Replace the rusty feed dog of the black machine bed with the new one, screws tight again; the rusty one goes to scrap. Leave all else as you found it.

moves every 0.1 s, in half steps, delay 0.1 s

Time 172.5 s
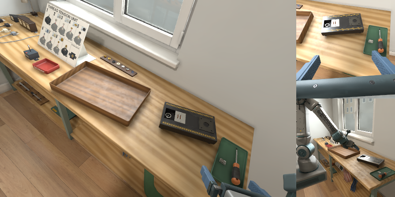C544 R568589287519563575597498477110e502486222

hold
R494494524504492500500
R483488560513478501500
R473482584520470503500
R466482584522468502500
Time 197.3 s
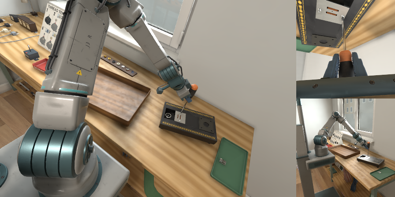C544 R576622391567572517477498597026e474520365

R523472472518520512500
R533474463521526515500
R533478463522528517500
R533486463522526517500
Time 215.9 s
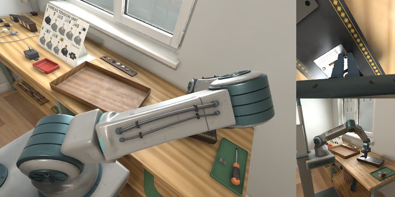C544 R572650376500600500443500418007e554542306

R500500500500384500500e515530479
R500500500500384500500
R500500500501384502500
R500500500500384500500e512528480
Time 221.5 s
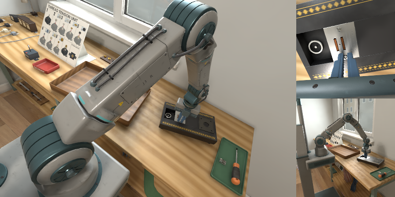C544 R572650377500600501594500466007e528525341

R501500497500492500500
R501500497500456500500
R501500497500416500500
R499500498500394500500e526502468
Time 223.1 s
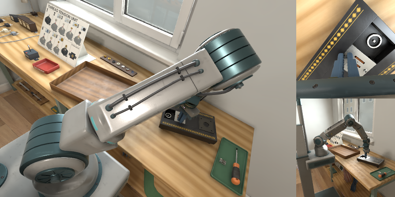C544 R572650376500600500439500580007e545531319

R500500500500390500500
R500500500500390500500
R500500500500392500500e523526470
R500500500500392500500
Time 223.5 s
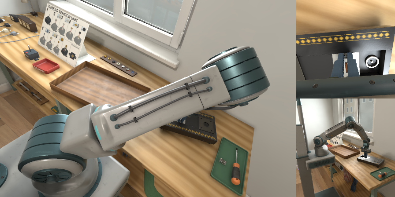C544 R572650376500600500401500513007e549535313

R500500500500390500500
R500500500500390500500e520528473
R500500500501390502500
R500500500501390502500
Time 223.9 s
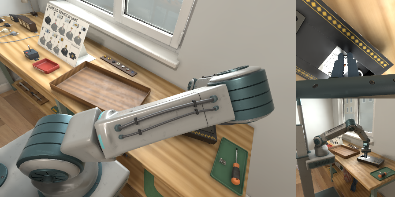C544 R572650376500600500420500439007e553540307

R500500500500390500500
R500500500500390500500e514528480
R500500500500390500500
R500500500501390502500
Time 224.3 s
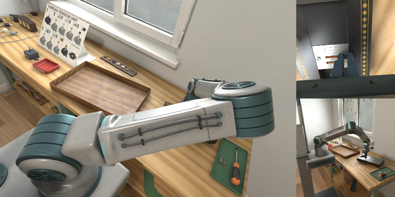C544 R572650376500600500487500401007e556546303

R500500500500390500500e512528480
R500500500500390500500
R500500500500390500500
R500500500500390500500e509524486
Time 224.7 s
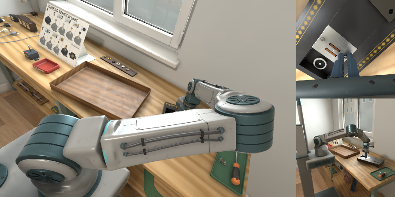C544 R572650376500600500561500421007e559551299

R500500500500396500500
R499500498500434500500
R499500498500474500500
hold
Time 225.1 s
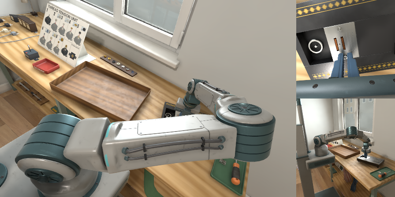C544 R572650376501600500595500468007e560555297

hold
R499500498500500500510
R499500498500500500509
hold
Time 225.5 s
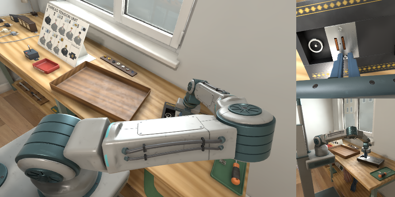C544 R572650376500600500595500469017e560555297

hold
R501500502498508501500
R500500500500546500500e498496505
R500500500500588500500
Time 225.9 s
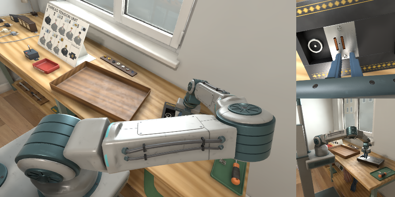C544 R572650376500600500593500464016e560555297

R500500500500610500500
R501498502500614500500e492476514
R498500501500614500500
R499500498500614500500e491476514
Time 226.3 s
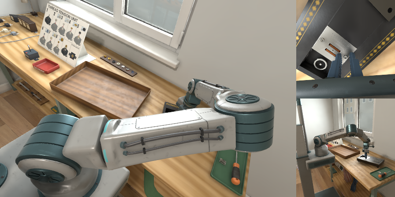C544 R572650376500600500542500409016e559551299

R500498500500614500500
R501500502500616500500e488476518
R500500500500616500500
R500500500500614500500e486474520
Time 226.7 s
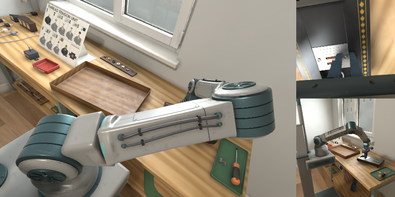C544 R572650376500600500472500404016e556546303

R500498500500614500500
R500498500500614500500e483472524
R498500501500614500500
R500500500500614500500e482476526
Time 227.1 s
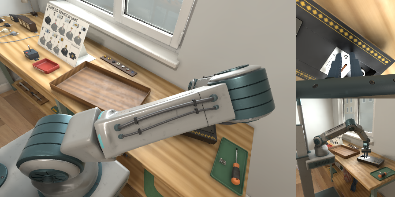C544 R572650376500600500411500455016e553540307

R500500500500616500500
R500500500500616500500
R500498500498614501500e479478530
R500498500498614501500
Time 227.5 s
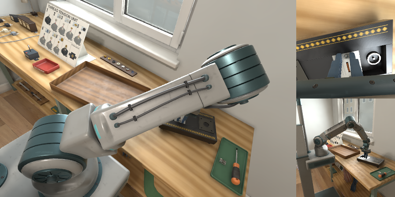C544 R572650376500600501407500535016e549534314

R500500500500614500500
R498500501500614500500e476480531
R500500500500614500500
R502500499500614500500
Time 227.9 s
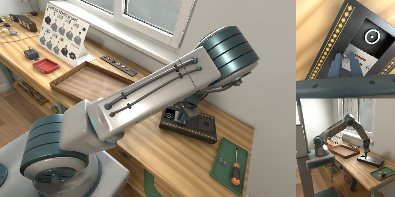C544 R572650377500600500472500596016e544530320

R500498500499614498500e474484534
R498500501499614498500
R500500500500614500500
R500500500500614500500
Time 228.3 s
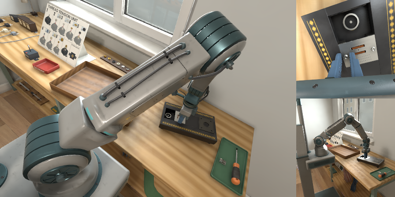C544 R572650376500600500542500591016e539527327

R500500500500614500500
R500500500500614500500e476492531
R500498500499614498500
R500498500499614498500
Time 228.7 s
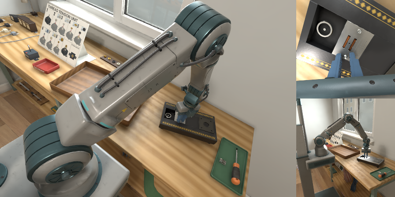C544 R572650377500600500598500521016e533525335

R498500501500614500500
R500500500500608500500
R501500497500568500500
R500500500499526498500
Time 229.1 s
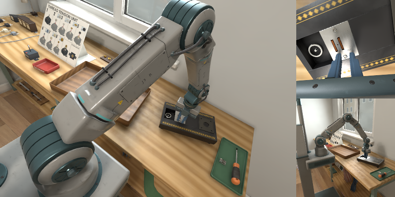C544 R572650377500600500585500447016e527525342

hold
hold
R500500500500500500484e495500504
Re494500507
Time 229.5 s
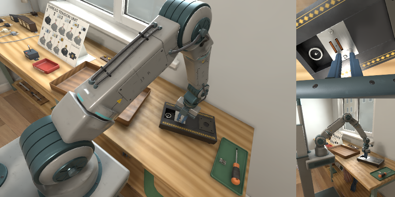C544 R572650377501600500582500443016e526525343

R500500500
hold
R500500500500492500500e495500504
R500500500500456500500e501500497
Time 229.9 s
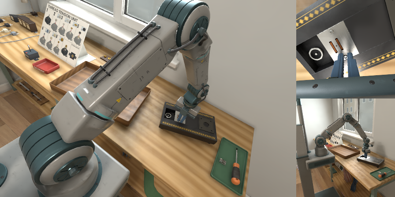C544 R572650377501600500582500443007e525525344

R500500500500416500500
R500500500501394502500
R500500500501390502500
R500500500500390500500
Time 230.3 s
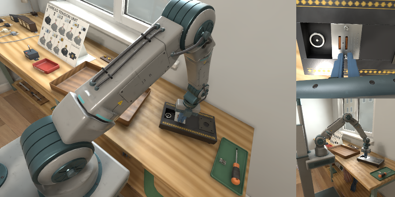C544 R572650377500600500600500498007e527524342

R500500500500390500500
R500500500500390500500e530504462
R500500500501390502500
R500500500501390502500
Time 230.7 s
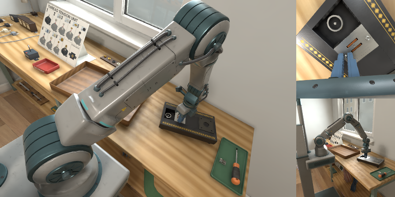C544 R572650377501600500578499563007e532525335

R500500500500390500500
R500500500500390500500
R500500500500390500500e529514463
R500500500500390500500
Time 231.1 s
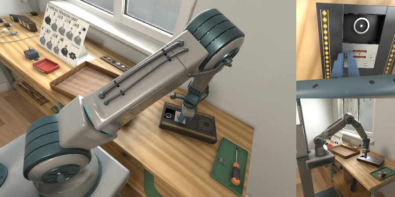C544 R572650377500600500510500599007e538526328

R500500500500392500500
R500500500500392500500
R500500500500390500500e527520466
R500500500500390500500
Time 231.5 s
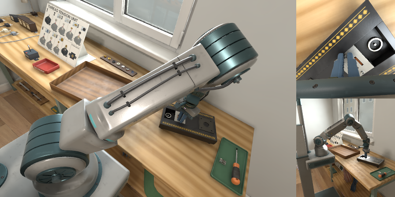C544 R572650376501600500429500571007e543529321

R498500501500390500500
R498500501500390500500
R498500501500390500500e524526467
R498500501500390500500
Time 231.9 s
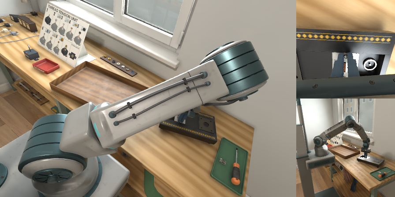C544 R572650376501600500400501509007e548533315

R498500501501390502500
R498500501501390502500
R498500501500390500500e520530473
R498500501500390500500
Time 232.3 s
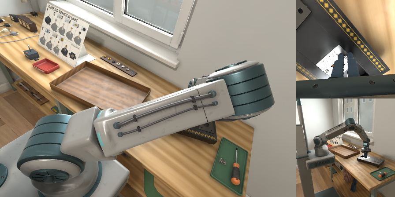C544 R572650376500600500430500429007e552539309

R498500501500390500500
R498500501500390500500e515528479
R498500501500390500500
R498500501501390502500
